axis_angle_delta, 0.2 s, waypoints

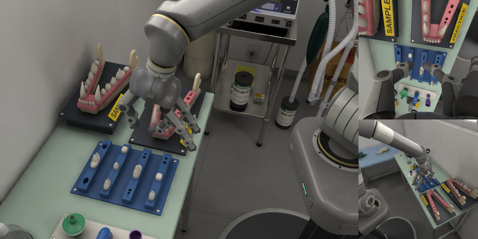R 531 -66 125, 21 -4 -98, -96 20 -21, 22, tips 0 -24 176, 30 124 157, 0 21 178, -30 124 157. Base. Camera 480 554 746, -4 -72 -70, -100 1 5

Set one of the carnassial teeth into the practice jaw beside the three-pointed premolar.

position: 1.5 6.8 -5.3; rotation: 0.25 0.95 -0.20 14.6; thumb: 0.0 -0.1 0.0; index: 0.0 0.0 0.0; middle: 0.0 -0.1 0.0; ring: 0.0 -0.1 0.1
base: 0.0 0.0 0.0
